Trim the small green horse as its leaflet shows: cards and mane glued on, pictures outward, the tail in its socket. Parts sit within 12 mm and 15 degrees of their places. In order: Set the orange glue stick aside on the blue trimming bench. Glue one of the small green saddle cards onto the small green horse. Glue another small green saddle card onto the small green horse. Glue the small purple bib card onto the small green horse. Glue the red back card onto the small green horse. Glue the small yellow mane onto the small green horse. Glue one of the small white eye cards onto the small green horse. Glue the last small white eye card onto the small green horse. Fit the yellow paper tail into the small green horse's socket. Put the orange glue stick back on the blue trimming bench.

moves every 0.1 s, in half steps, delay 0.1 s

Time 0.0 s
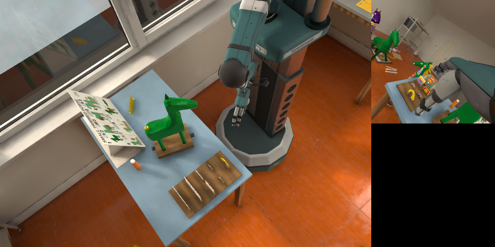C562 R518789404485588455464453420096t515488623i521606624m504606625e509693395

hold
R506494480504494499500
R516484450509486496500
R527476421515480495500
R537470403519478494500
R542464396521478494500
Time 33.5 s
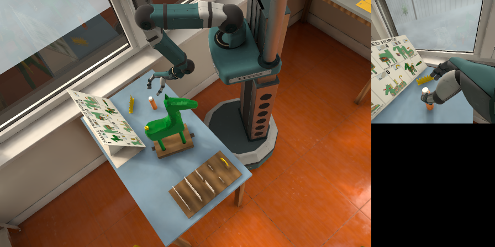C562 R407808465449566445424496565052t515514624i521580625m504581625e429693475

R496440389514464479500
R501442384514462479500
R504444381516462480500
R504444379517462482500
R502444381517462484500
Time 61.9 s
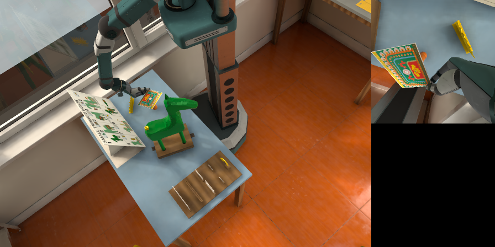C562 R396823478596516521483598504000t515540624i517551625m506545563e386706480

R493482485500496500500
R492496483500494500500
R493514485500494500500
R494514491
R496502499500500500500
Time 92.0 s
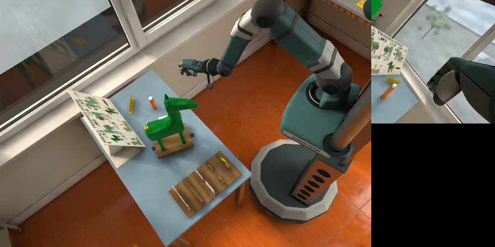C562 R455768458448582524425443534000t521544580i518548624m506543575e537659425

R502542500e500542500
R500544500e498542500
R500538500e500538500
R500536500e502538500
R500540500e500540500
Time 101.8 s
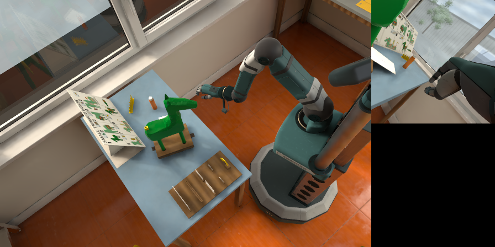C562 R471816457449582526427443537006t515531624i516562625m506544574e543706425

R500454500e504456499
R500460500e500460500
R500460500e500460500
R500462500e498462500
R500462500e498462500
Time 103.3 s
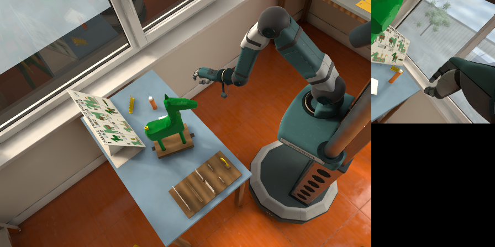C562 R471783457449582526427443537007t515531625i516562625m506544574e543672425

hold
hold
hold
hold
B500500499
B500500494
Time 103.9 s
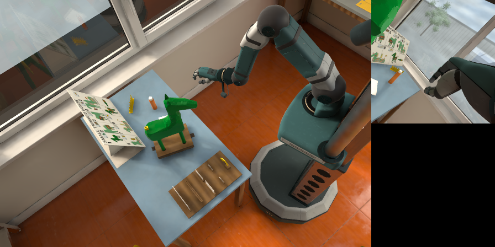C562 R471782457449582526427443537007t515531625i516562625m506544574e543670425

B500500486
B500500475
R500500502 B500500466
B500500457
R502500502 B500500449
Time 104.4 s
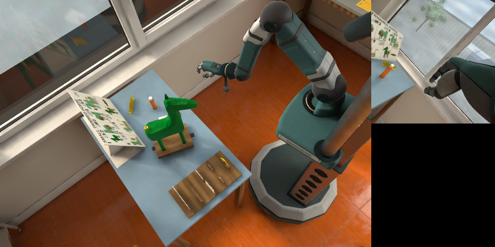C562 R478782469452582530430443543007t515531625i516562625m506544574e545670430

B500500442
B500500436
B500500430
R500500502500500500500 B500500425
B500500423
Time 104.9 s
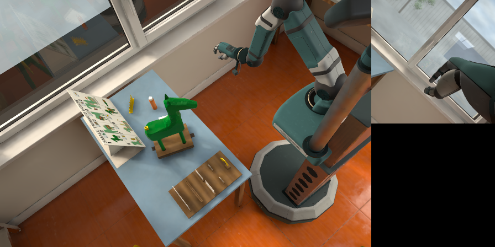C562 R501782498460582541443443559007t515531625i516562625m506544574e556671443

B500500421
B500500420
B500500420
B500500422
B500500424
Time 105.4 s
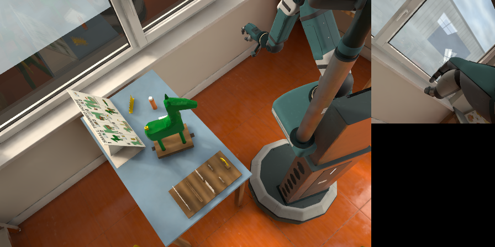C562 R538782525475582551463443573007t515531625i516562625m506544574e575671456

B500500428
B500500434
B500500441
B500500448
R500498500 B500500455
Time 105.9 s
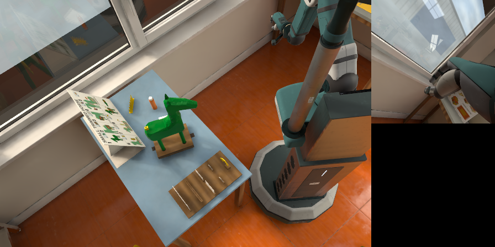C562 R572782537487582556481443580007t515531625i516562625m506544574e593671462

B500500463
R500500498 B500500473
B500500483
R498500500 B500500492
B502500502
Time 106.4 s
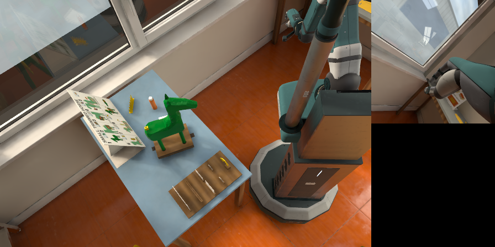C562 R591782540494582557491443582007t515531625i516562625m506544574e603670463

B506500512
R500500500 B510500522
R498500500500500500500 B515500531
B519501540
B523501548
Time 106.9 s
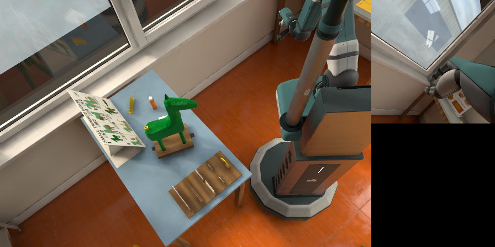C562 R580782544490582556485443581007t515531625i516562625m506544574e599670467

B527501554
R498500500 B531502561
B533502568
R498500500500500500500 B536502572
B537503575
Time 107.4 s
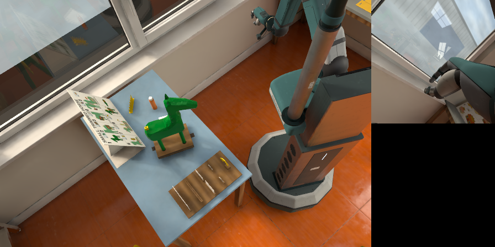C562 R545782550477582553467443575007t515531625i516562625m506544574e582670478

B539503579
B539503579
B539503579
R500500498 B539503579
B539503576
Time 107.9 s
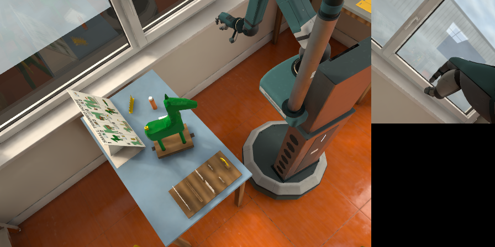C562 R498782545463582543446443562007t515531625i516562625m506544574e555670488

B537503573
B534503570
B531502564
B529502557
B526502551
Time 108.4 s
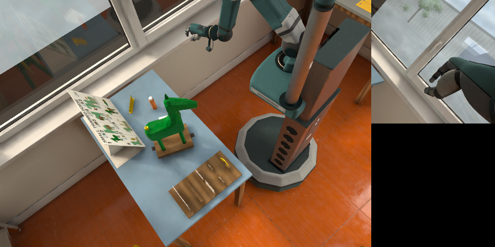C562 R462782530453582533433443547007t515531625i516562625m506544574e529670489

R500500500 B522502543
B517501534
R502498502 B513501525
B508501518
R500500502 B504501509
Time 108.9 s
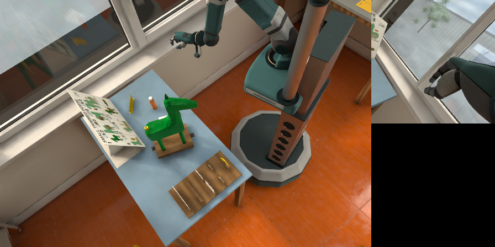C562 R441782517449582525426443536007t515531625i516562625m506544574e514670487

hold
hold
hold
R502522469499496504500 B500500500
R504544438498490511500
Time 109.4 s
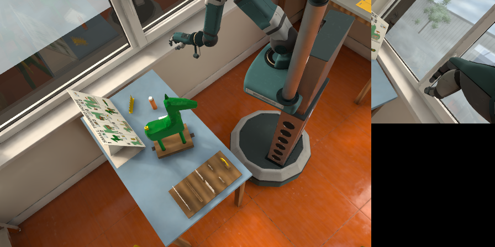C562 R440783516448582524426442535007t515531625i516562625m506544574e513671486

R502560418497486513500
R501566406495484515500
R504568399495482517500
R504570397495480517500
R504570397493480516500
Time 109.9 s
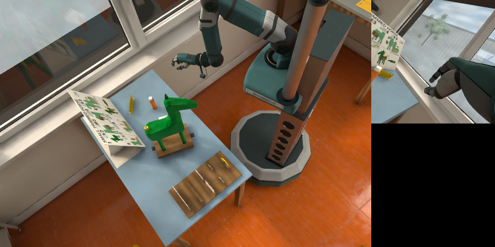C562 R441799492435574513430434527007t515531625i516562625m506544574e496688482

R506570397491480516500
R506568397493478516500
R506568397493478514500
R506566397491478514500
R508566398489476515500
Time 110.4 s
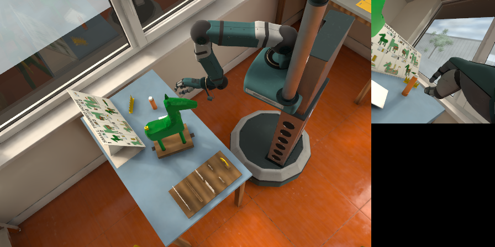C562 R442818464424565494435426518007t515531625i516562625m506544574e483716468

R507564403489478515500
R504562411490480512500
R500554431493484507500
R494546450497488505500
R491538467498492502500
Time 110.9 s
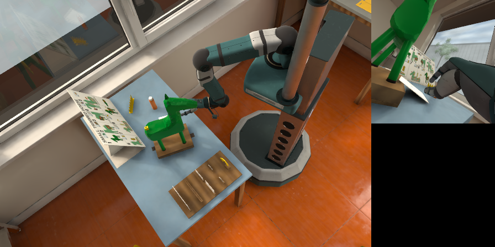C562 R442834441420555476441420513007t515531625i516562625m506544574e482740452

R490530480498496500500
R492516489
R497504496
hold
hold
R490506492500498500500
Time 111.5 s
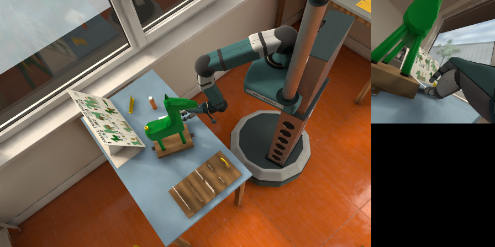C562 R440839437420554473441420512007t515531625i516562625m506544574e483747449

R478512484
R471512486500498500500
R469508488
R472504491
R476502495500500500500
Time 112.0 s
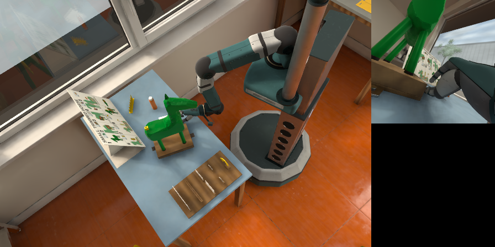C562 R434842434421554472441420511007t515531625i516562625m506544574e484749448

R487500497
hold
hold
hold
R500498502t500506500i500497501
R500496502
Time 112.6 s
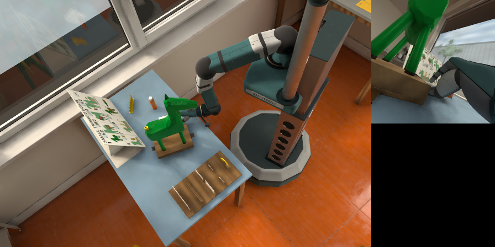C562 R431842433421554471441420511007t515531625i516562625m506544574e484749447

R500492500t500506500i500495500
R500492500t500506500i501493500
R500492500t500506500i501493500
R500492500t500506499i501493499
R500492500
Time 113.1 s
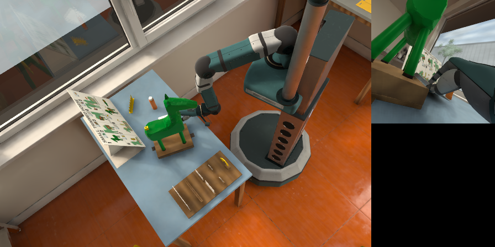C562 R431840433421554472441420511000t515539625i516556627m506544574e484747447

R500494500t501508497i501492497m500500498
Rt501512495i502489495m500500497
Rt501511496m500500497
Rt501511496i502488495m500500497
Ri502488496m500500497
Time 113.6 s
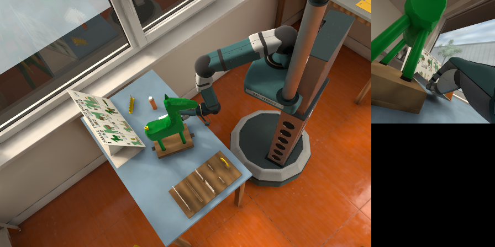C562 R431839433421554472441420511000t515542624i516555626m506544571e483746447

Rm500500497
hold
R500498500m500500497
R498488500
R498478502
R497468505504502497500m500500497
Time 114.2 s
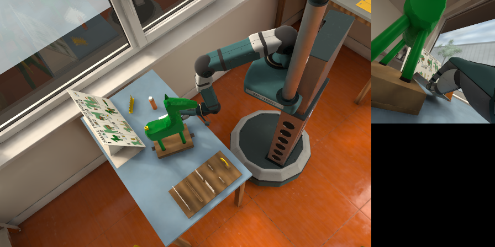C562 R431838433421554472441420511000t515542624i516554626m506544567e483745448

R493460507505502497500
R492458512509502494500
R491458516511504492500m500501498
R493458518511504492500
R495460517511504492500
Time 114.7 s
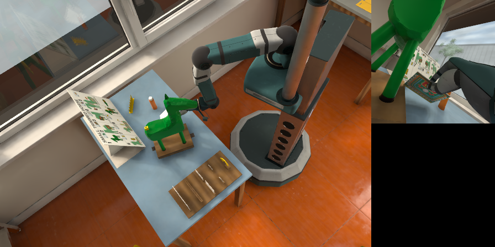C562 R429828436423559477438422508000t515543624i517554626m506544564e482731449

R497460517510502490500
R499464516508502490500
R500478510505502495500
R499492504
hold
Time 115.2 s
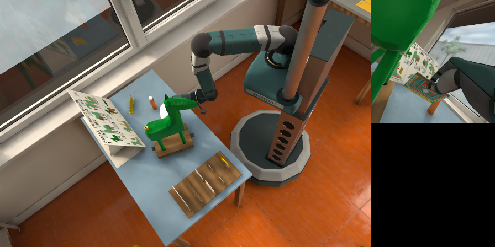C562 R429819440427566484432426503000t515543624i517554626m506545563e483717451

hold
hold
R492498530507506486500
R480498563513512473500
R470496592516516460500
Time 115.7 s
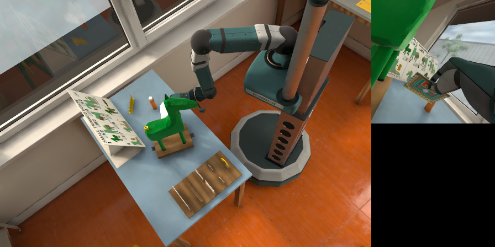C562 R427819445431572488427431503000t515543624i517554626m506545563e483714453

R463494610519516451500
R454492617519514451500
R446492617515512454500
R429492610510512457500
R413492595503510463500
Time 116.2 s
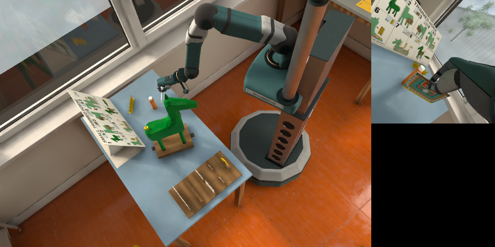C562 R416819475466594507406466506000t515543624i517554626m506545563e489696468

R397492564494510471500
R391494534490510480500
R407506513489508486500
R429518502492506491500
R459528498495504497500
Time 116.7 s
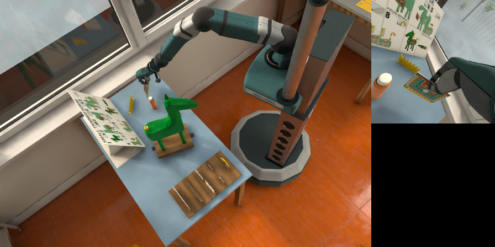C562 R391819487489599503402488515000t515543624i517554626m506545563e487705474

R483534497
R495524497498500500500
hold
hold
R502500500500500502500
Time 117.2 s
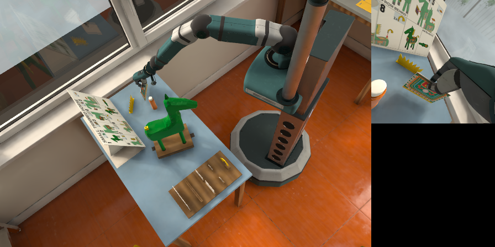C562 R387824486490599501402490517000t515543624i517554626m506545563e484714474

hold
Rt502509497i502488495
hold
R500506500
R500512500
R500512500
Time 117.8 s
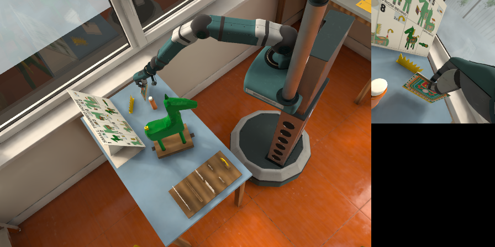C562 R387824486489599501402489517000t515543624i517554625m506545563e484714474

R500510500
R500506500
R500504500
hold
hold
hold
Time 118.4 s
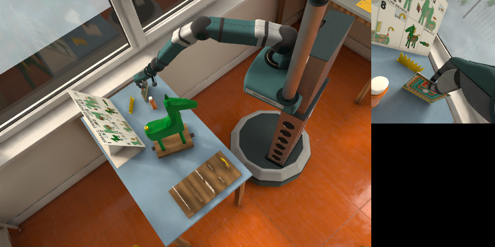C562 R387827486489599501402489517000t515543624i517554625m506545563e484716474

Rt501504499i501494498
Rt500499500i500499500
Rt500498500i500502500
Rt500496500i499504500
Rt500493500i499506500m500500502
Rt500493500i499506500m500497504
Ri499503500m500499505
Ri500501500m500499508
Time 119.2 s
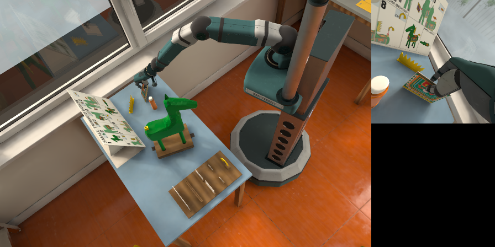C562 R387827486489599501402489517001t515536624i516559626m506544565e484716474

hold
Rm500500505
hold
Rm500500502
hold
R501500506
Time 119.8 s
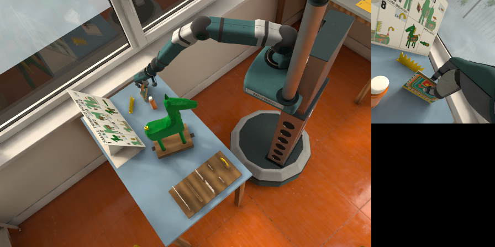C562 R387827486489599501402489517004t515533624i516561626m506543574e484716474

R501498516502500500500
R503498524504498499500
R502498528506498499500
R502498530
R502496532504500499500
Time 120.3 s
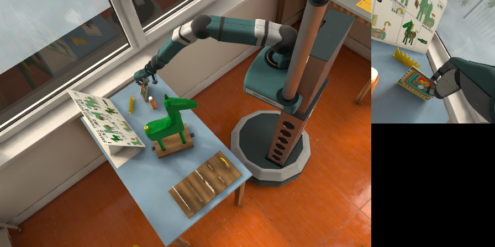C562 R387827491490599504402489516004t515533624i516561626m506543574e484716476

R500496531504500501500
R500496531504500501500
R502498528504500499500
R501496524504500499500
R502498518
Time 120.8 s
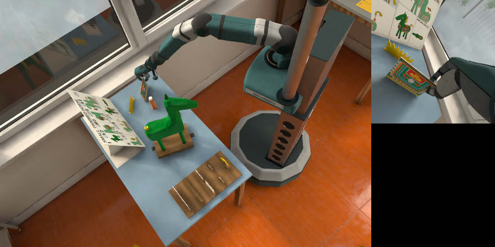C562 R387826500490599508402489515004t515533624i516561626m506543574e485717480

hold
hold
hold
R501498506502500500500
R500494510
R500496508
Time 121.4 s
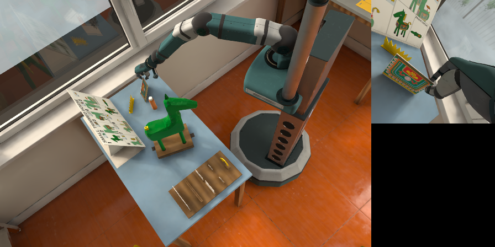C562 R388825502490599509402489515004t515533624i516561626m506543574e485717481

hold
hold
hold
Rt500504500i500495500
hold
Ri500494500
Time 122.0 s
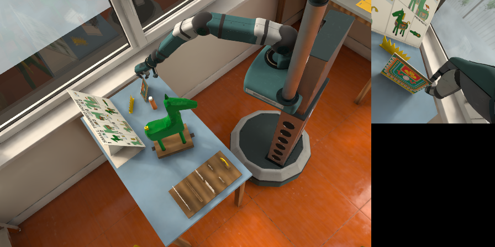C562 R388825503490599510402489515003t515534624i516560626m506543574e485717481

Rt500504500i501494499
Ri501495499
Rt500503500
Rt500500499i500499500
Rt500504499i500496499m500500499
Rt501507497i501492497m500500497
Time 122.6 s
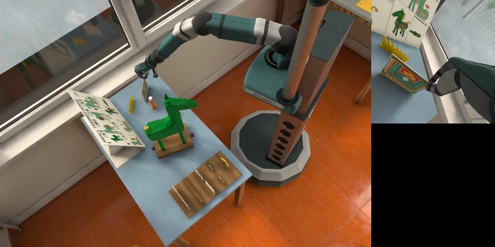C562 R388825503490599510402489515000t515539624i517553625m506543574e485717481

Rt501509497i502490496
Rt501509497m500500497
R498496498504496501500m500500497
R491494496508490500500t501509497m500500497
R484494493514484499500m500500497
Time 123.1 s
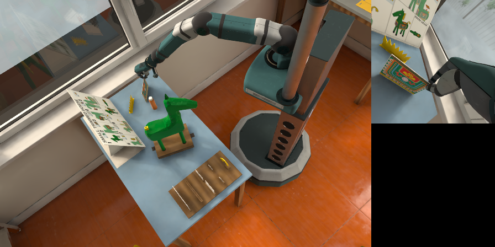C562 R387825503490599511402488514000t515540624i517551625m506543570e485716481

R480496492518478500500
R474500491527472505500m500500497
R469502488536464507500
R466502484541460510500m500500497
R468502482546460515500
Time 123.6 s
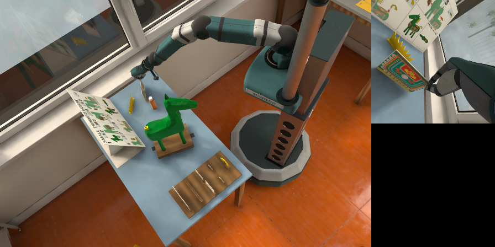C562 R382824501485595526401486492000t515540624i517551625m506543566e484721479

R472504481547464519500
R478506480545468521500m500501498
R483506485539474521500
R489506488532482518500
R494502491521488514500
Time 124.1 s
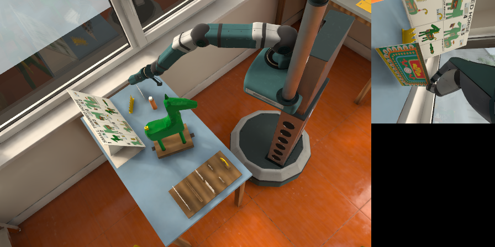C562 R373824498456571555414485451000t515540624i517551625m506544563e482728475

hold
R500490500
R500472500500500500500
R500468500
hold
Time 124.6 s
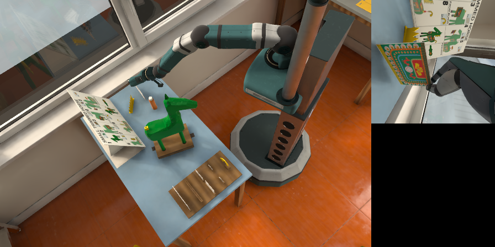C562 R371821497449563559418485445000t515540624i517551625m506544563e482727474

hold
R500500502
Rt503509497m500501500
R513486503498502498500
R538466507493506495500
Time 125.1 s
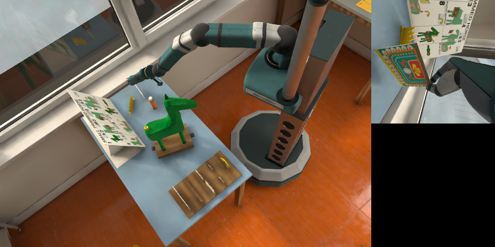C562 R371819497449563559418485445000t515540624i517551625m506545563e483725474

R570466512486510491500
R601488516481514488500
R618508517478518484500
R622514518476520484500
R624516518476520484500
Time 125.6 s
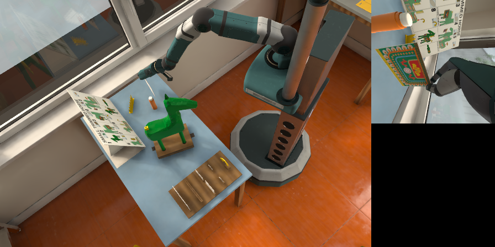C562 R393815499461574554412485456000t515540624i517551625m506545563e487705476

R624520518476522482500
R622528516476524482500
R619538515476526484500
R617546513477528486500
R615552511475528489500
